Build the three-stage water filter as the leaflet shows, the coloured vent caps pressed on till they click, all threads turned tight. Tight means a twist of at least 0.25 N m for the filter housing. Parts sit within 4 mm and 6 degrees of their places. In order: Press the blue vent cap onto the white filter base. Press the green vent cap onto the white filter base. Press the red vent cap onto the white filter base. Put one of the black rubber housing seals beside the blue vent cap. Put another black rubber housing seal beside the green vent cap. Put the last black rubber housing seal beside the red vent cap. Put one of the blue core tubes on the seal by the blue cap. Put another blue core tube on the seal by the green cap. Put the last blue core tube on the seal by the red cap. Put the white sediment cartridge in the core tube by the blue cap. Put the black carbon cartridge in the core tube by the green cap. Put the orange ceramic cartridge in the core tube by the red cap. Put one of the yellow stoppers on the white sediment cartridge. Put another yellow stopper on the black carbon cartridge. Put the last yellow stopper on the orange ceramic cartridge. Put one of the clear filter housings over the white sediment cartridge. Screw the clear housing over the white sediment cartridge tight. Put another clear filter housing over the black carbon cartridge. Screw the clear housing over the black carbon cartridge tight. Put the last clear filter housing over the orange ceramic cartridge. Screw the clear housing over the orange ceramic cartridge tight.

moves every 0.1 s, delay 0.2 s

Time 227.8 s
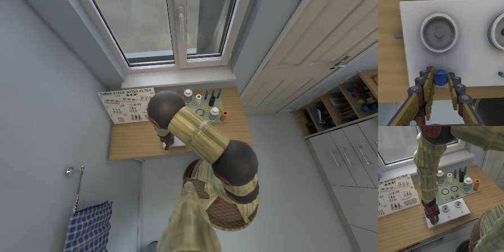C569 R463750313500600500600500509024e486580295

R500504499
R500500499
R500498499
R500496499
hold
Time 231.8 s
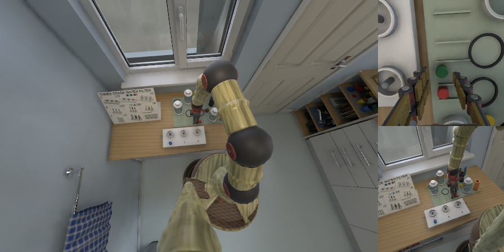C569 R514749362500600500491500600043e526582324

R501515500
R501508499501500500500
hold
hold
R500497499500500500471
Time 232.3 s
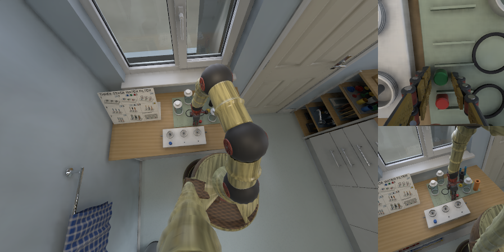C569 R515756361500600500491500600033e525588326

hold
hold
hold
hold
hold
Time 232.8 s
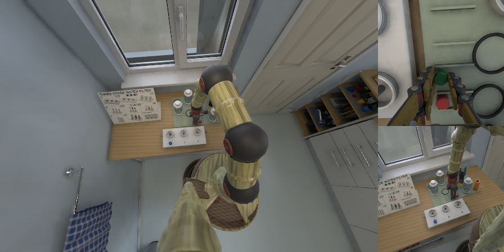C569 R514756361500600500491500600024e525588326

R501487498501501500500
R499475495501503500500
R494466486500512500500
R489466474499523500500
R485472466500531500500
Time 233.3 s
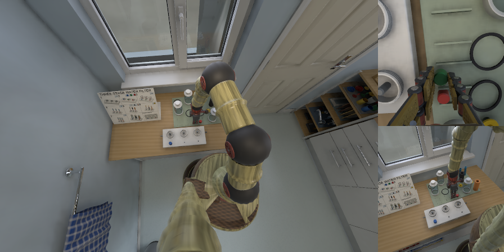C569 R514750360500600501494499600024e525584324

R483480462500535500500
R483488461499536501500
R483492461499536501500
R483494461499537501500
R483496461499537500500
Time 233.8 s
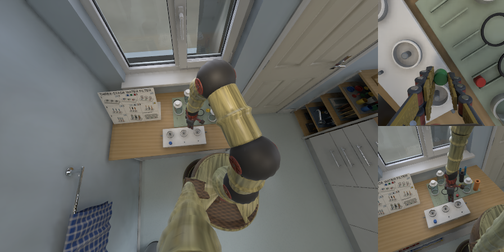C569 R505739342500600501554499584024e519570311

R482498461499537500500
R483500461500536501500
R483502462500535501500
R485505465500532501500
R489510473499525500500
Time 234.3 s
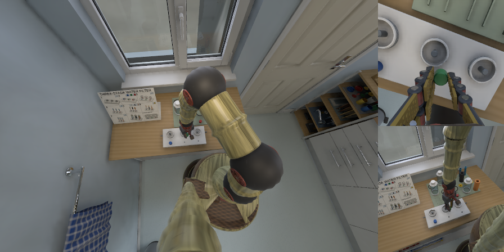C569 R497739325500600501591499541024e512568303

R492513482499517501500
R496510491500509501500
hold
R501499499500501500500
hold
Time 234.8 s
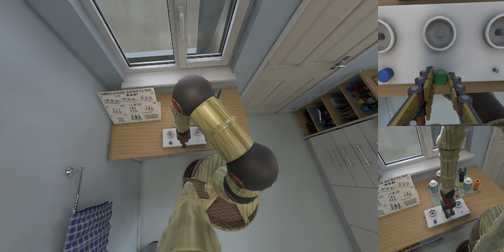C569 R492744315500600500600500509024e504571300

R501498499500500500500
R500500499
R501504499
R501508498
R501509499
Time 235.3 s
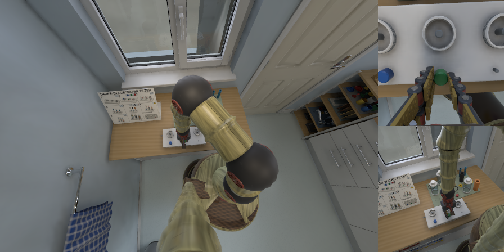C569 R492744315500600500600500509024e504572300

R501509498
R501508499
R501507499
R501506499
R501507499
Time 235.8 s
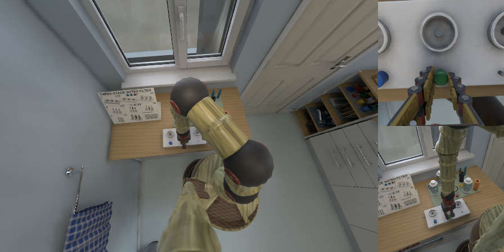C569 R492749315500600500600500509024e502576302

R501508499
R501509499
hold
R501506499
R501501498
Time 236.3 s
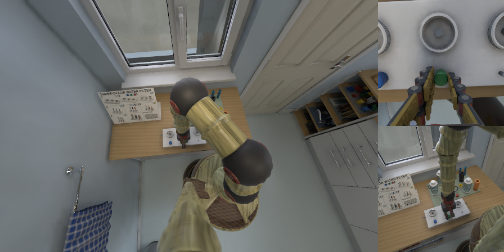C569 R491750316500600500600500509024e501577304

R501498498
R501496498
R501495498
hold
hold
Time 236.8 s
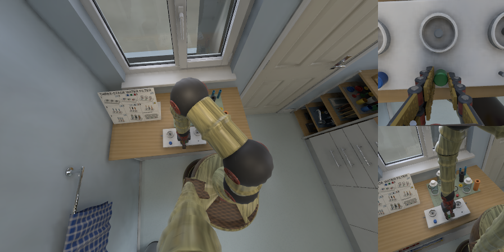C569 R492750315500600500600500509023e502576302

R501495499500500500516
hold
hold
hold
hold
hold
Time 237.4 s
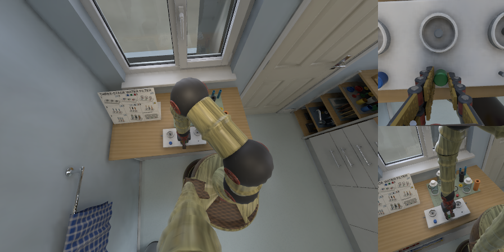C569 R493749315500600500600500509025e503576302

R500499499
hold
R500493499
R501483499
R506477506500494501500
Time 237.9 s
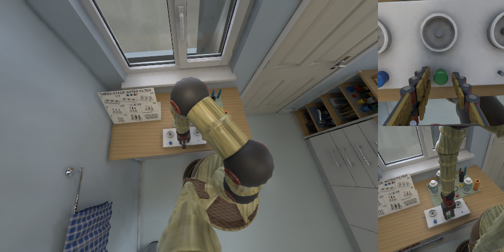C569 R492749315500600500600500509040e502576302

R516478518500484500500
R524483530500475500503
R528489538500470500500
R529494540500468500500
R530497540500467499500
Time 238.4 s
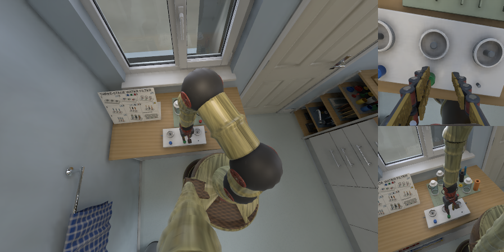C569 R499740324500600500594500533040e510569303

R530498540501467499500
R530499540501467500500
R531500540501467500500
R531503540501466499500
R529506539501468499500
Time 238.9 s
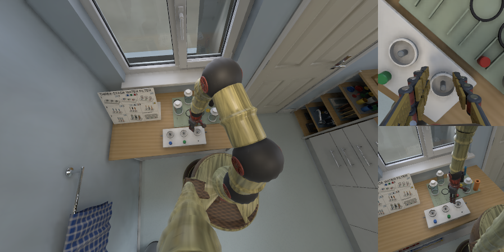C569 R513739344499600499561501579043e524569312

R527512536501470499500
R521515529501477499500
R514518518501485499500
R507515507501492499500
R503508501
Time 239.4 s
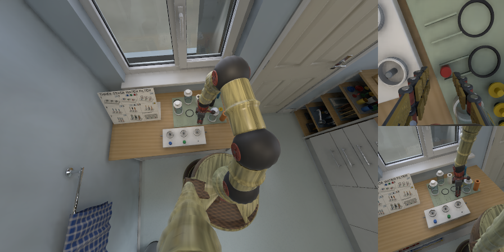C569 R525745361500600499517501599043e533577322

hold
hold
R501506499501503500500
R501515500501505501464
R501520499500505501500
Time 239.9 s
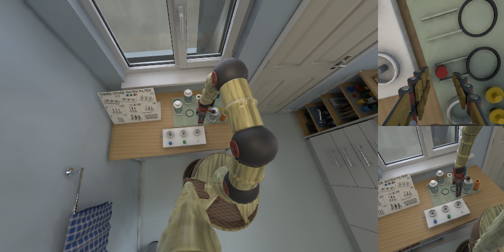C569 R527749363500600500514500599043e534581325

R501517499500502500500
R501509499
hold
hold
R501498498500500500470
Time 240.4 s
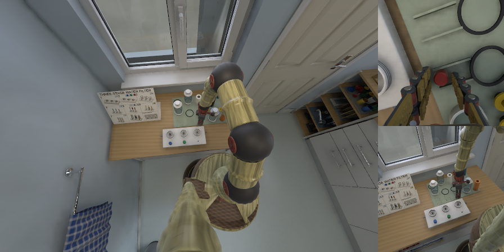C569 R527756363500600500517500598034e533587328

hold
hold
hold
hold
hold
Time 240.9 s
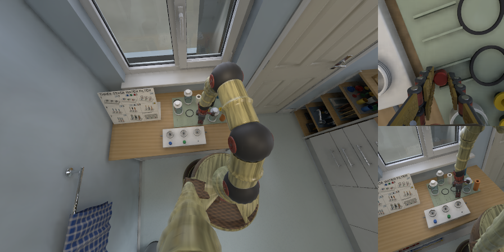C569 R527756363500600500517500598024e533587328

R500489498
R500478496500502500500
R499468489501509500500
R498466478500517500500
R496470468500524500500
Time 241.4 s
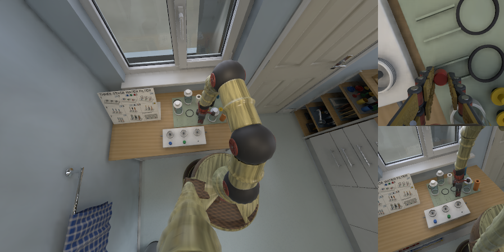C569 R527751362500600500520500598024e534584326

R496476462499529500500
R496484459499532500500
R495488459499533501500
R495492459499533501500
R495493459499533500500
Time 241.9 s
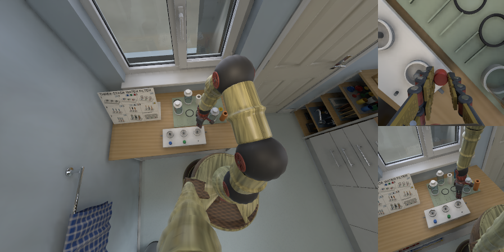C569 R524739346501600501562499579024e532570315

R495496459499532500500
R496499459500532500500
R496504461500530500500
R496508465500527501500
R497514475499520501500
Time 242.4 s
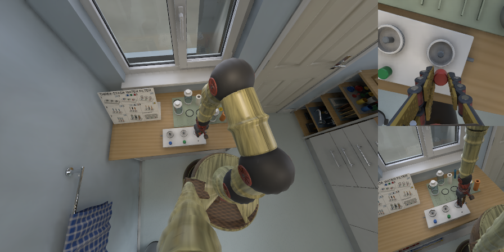C569 R522737326501600501594499533024e528565307

R500516485499512500500
R500511494
R500503498
R501499498501500500500
hold
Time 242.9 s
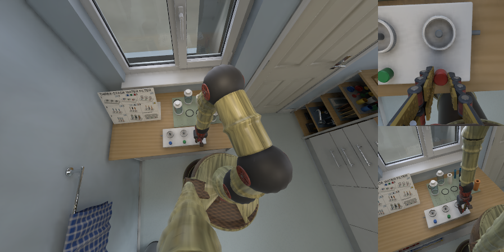C569 R520744317500600500600500509024e524570307

R501498498
hold
hold
hold
hold
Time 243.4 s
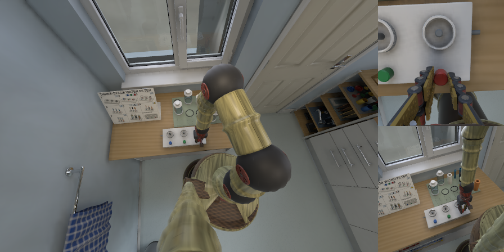C569 R520744317500600500600500509024e524570308

R501503500
R501507500500501500500
R501509500
R501508499
R501508499
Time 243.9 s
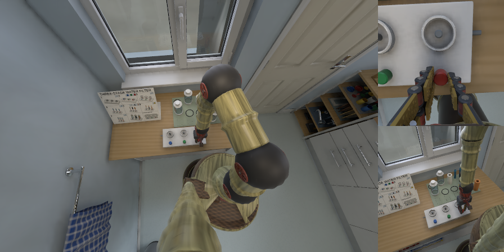C569 R520746318500600500600500508024e523572309

R501509499
R501508499
R501507499
R501508499
hold
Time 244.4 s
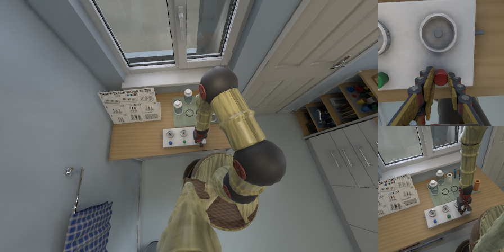C569 R520749318500600500600500508024e523576312

R501509499
R501508499
R501504499
R501500499
R501498499
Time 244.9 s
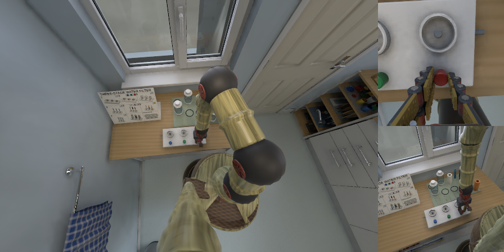C569 R520750318500600500600500508024e522576312

R501496499
hold
hold
R501495499500500500516
hold
hold
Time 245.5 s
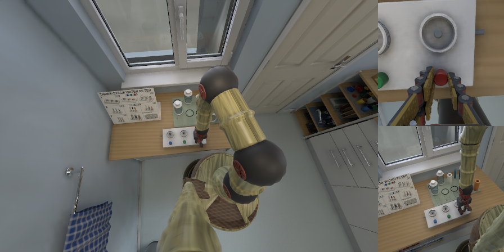C569 R521749317500600500600500508024e523576311

hold
hold
hold
R500498500
R500489499
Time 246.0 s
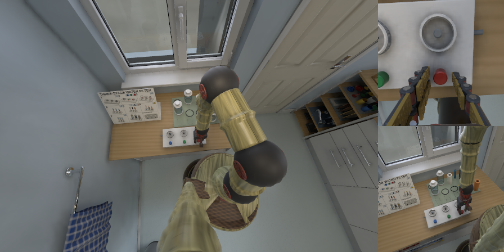C569 R520748317500600500600500508040e523575311

R500477499
R499463502
R496456507
R490455518
R483460530500501500480
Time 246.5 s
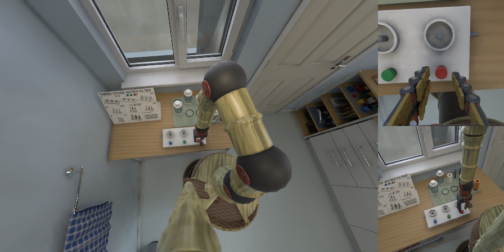C569 R520738318500600500600500508040e524567307

R477467540
R474474544500502500500
R473480546
R473483547500502500500
R474484547
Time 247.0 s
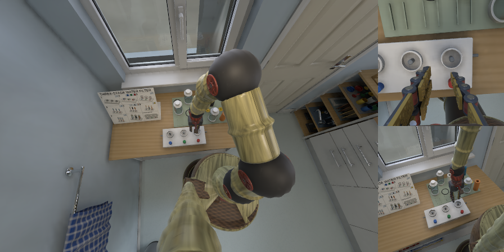C569 R510721336500600500600500506032e525554300

R473484547
R473485547501501501500
R473485547501502501500
R473485547
R473485547501502500500
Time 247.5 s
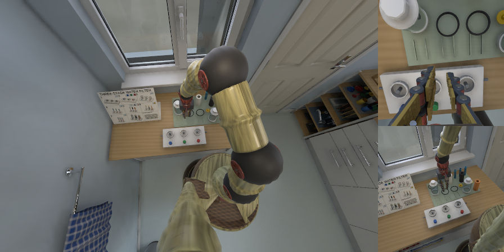C569 R495714362500600500600500504020e520558307

R473485547
R473485547501502500500
R473485547
R473487547500501501500
R472490547500501501500
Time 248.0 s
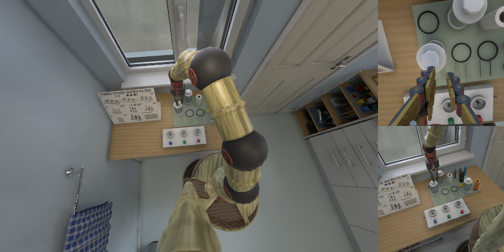C569 R482708384501600500600499501020e516564314

R473497547501502501500
R475510543
R480525536
R488541521501501500500
R496551508
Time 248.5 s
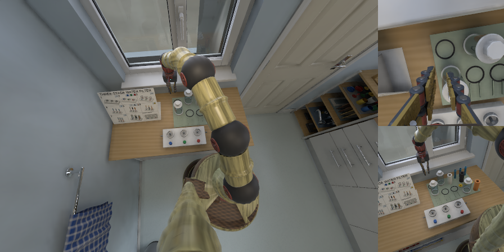C569 R468708408501600499600499499020e509580326

R500555499
R502555497
R502553497
R502550498
R501540499
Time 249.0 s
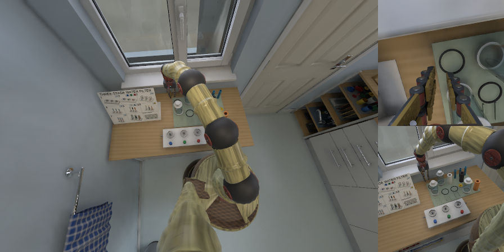C569 R466734412501600499600499498020e505601334

R501529498501500501500
R501514498
hold
R502498498
hold
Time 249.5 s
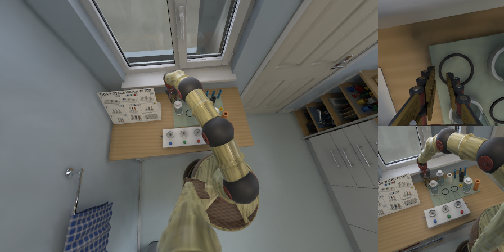C569 R466750411500600499600500498020e503615336

hold
hold
R499507499
R498516499
R499520499
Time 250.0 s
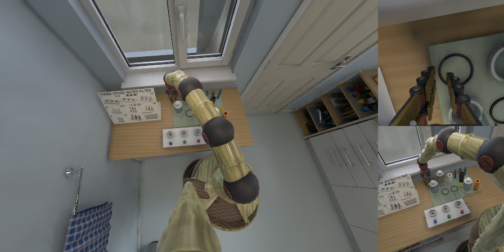C569 R466751412500600500600500498020e503615337

R500515500
R501506499
R501501498
hold
R501499498500500500480
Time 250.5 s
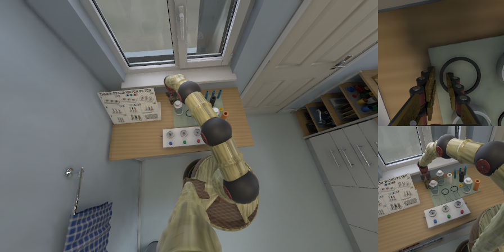C569 R466758412500600500600500498020e503622337

hold
hold
hold
hold
hold
hold
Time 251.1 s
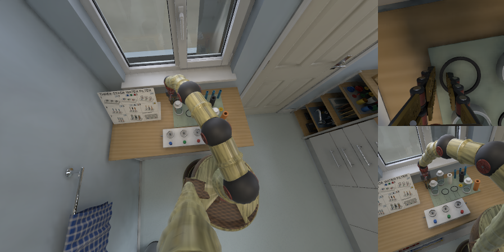C569 R465758412500600500600500498016e502622338

R501498499
hold
hold
hold
hold
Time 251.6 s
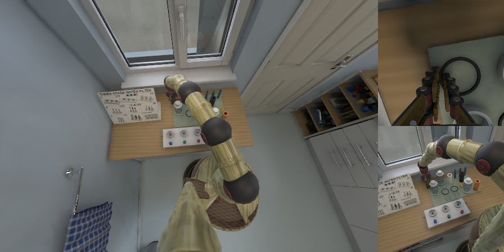C569 R465759412500600500600500498005e503622337

R501487499
R501474499
R500458499
R501451497
R501445498
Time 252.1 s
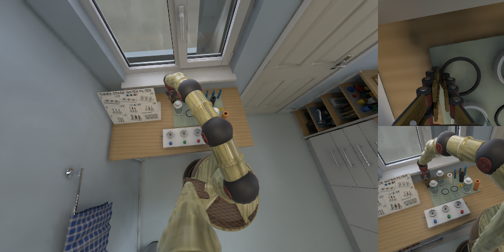C569 R466752412500600500600500498005e503618337

R501443498
R501441498
R501441496
R499446486
R497454472499499500500
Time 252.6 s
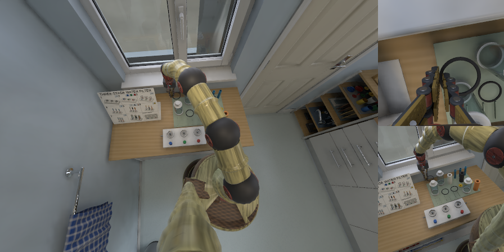C569 R465725412500600501600500498005e505598333

R495468457500498500500
R493481447500498499500
R493495442499498499500
R492501442499498500500
R493505443499498500500
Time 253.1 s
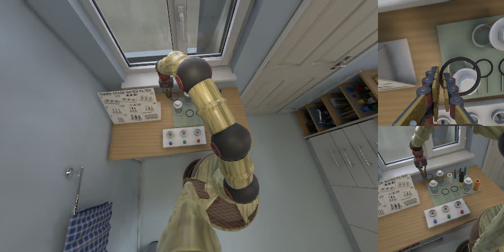C569 R463709394500600501600500500005e506577321

R493505443499498500500
R493506442499497500500
R493506442
R493507443499498500500
R493508444499498500500
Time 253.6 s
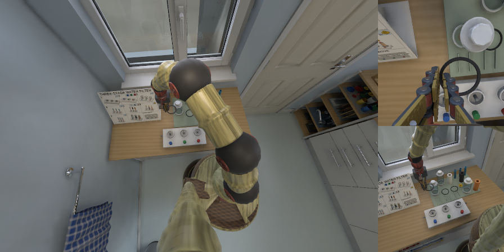C569 R459712366500600501600500504005e503566308

R493512445499498500500
R494518447499498500500
R495528453499498500500
R496537462
R498544476
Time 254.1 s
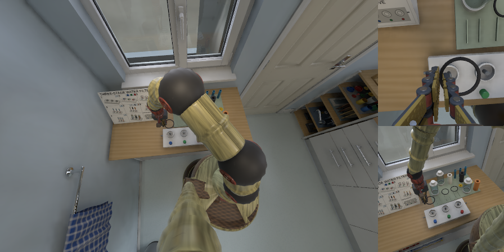C569 R455720339501600500600499507005e498563297

R499545489
R500538497
R501527499
R502513499
hold
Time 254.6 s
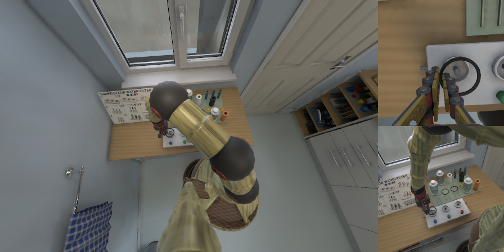C569 R454741331501600499600499508005e489576298

hold
hold
R500499499
hold
R500499500
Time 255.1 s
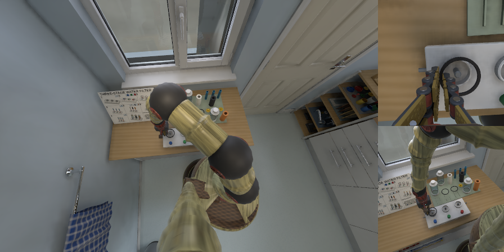C569 R454743331500600500600500508005e488579300

R500499500
hold
hold
R501498498
R501498498500499501500
R501501498500499504500
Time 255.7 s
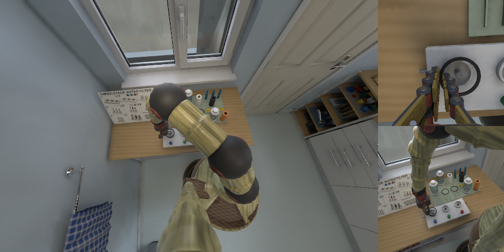C569 R454743331500600500600500508005e488579300

R501504498499500507500
R502506498499500509500
R503505500499500510500
R503504500499500509500
R503503500500500507511
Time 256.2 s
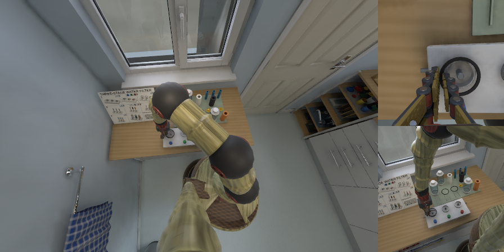C569 R454745331493600499599507509005e490580301

R501501499500500504500
hold
R500498499
hold
hold
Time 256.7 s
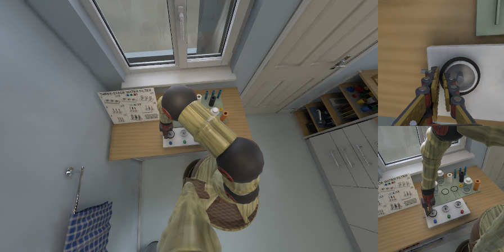C569 R454747331483599498598517509010e495583301

hold
hold
hold
hold
R503489500501502500500
R507479504501505500500
